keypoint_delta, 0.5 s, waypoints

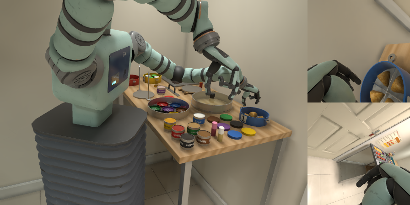R 171 197 545, -11 98 -18, 86 0 -50, 28, tips 12 11 105, 12 67 105, 6 36 62. L 473 413 1019, 18 96 20, -98 19 -7, 29, tips 12 -11 104, 12 -68 106, 6 -37 62. Base. Camera 503, 1 38 92, 100 -3 0

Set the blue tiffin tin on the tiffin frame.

R500500500496500502504501497t500499500i500499500m500500500 L457511482527503470526488500t500500500i500500500m500500499 B500500500
